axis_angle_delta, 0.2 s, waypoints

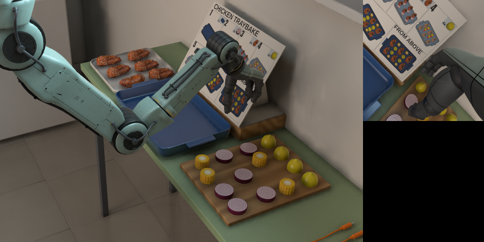R 708 204 1035, -1 -1 -100, 90 44 -1, 85, tips 20 3 149, 30 105 150, 8 109 150, -14 49 80. Base. Camera 110 -1057 1900, 26 79 -56, 96 -29 2

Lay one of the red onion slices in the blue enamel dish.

position: 1.7 -1.8 -4.4; rotation: 0.05 -0.02 1.00 12.5; gripper: 6.8; thumb: 0.0 1.1 0.0; index: 0.0 -0.4 0.0; middle: 0.0 -1.1 0.0; ring: 0.0 0.0 0.0
